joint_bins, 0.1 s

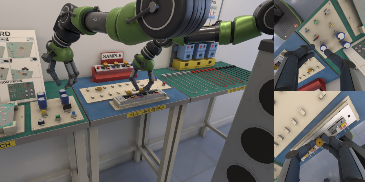R joints -39 -3 81 14 -41 158, 393 51 60, 0 -1 -100, -60 -80 1, 14, tips 0 -17 146, 12 14 146, -12 14 147. L joints 17 -10 97 -22 -53 -144, 432 365 113, 0 0 -100, 70 71 0, 24, tips 0 21 146, 12 -20 147, -12 -20 146. Torso joints 829. Base. Camera -219 439 392, 77 -46 -43, -48 -87 7

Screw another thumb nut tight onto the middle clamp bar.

133 132 124 150 110 84 43 128 126 128 128 130 128 128 130 128 128 128 128 128 128 128 48 128 128 128 128 128 128 128 128 128 128 128 128 128
